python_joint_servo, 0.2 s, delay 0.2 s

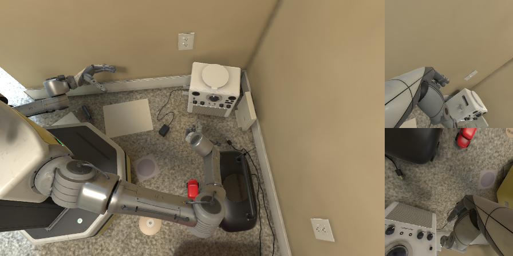R joints 40 74 -79 92 -65 19 -21, 585 -321 260, 81 48 -34, -45 13 -88, 22, tips 14 23 134, 17 77 136, 7 47 80, -11 43 72. L joints -15 30 -34 128 -20 -24 124, 471 122 383, 44 -88 -19, -88 -46 8, 104, tips 9 10 133, 25 -112 135, 7 -113 135, -11 -113 131. Torso joints 205. Camera 186 -508 1394, 31 16 -94, 60 -80 6
right.servo_j([0.690, 1.285, -1.383, 1.602, -1.126, 0.333, -0.369])
right.gripper.move(0.022)
right.move_thumb(0.014, 0.023, 0.134)
right.move_index(0.017, 0.077, 0.136)
right.move_middle(0.007, 0.047, 0.080)
right.move_ring(-0.011, 0.043, 0.072)
left.servo_j([-0.258, 0.527, -0.590, 2.238, -0.343, -0.422, 2.158])
left.gripper.move(0.104)
left.move_thumb(0.009, 0.010, 0.133)
left.move_index(0.025, -0.112, 0.135)
left.move_middle(0.007, -0.113, 0.135)
left.move_ring(-0.011, -0.113, 0.131)
torso.move(0.205)

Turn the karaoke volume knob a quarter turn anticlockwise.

right.servo_j([0.502, 1.071, -1.131, 1.376, -0.796, 0.497, -0.653])
right.move_thumb(0.014, 0.024, 0.135)
right.move_ring(-0.011, 0.044, 0.072)
left.servo_j([-0.258, 0.527, -0.590, 2.237, -0.343, -0.421, 2.158])
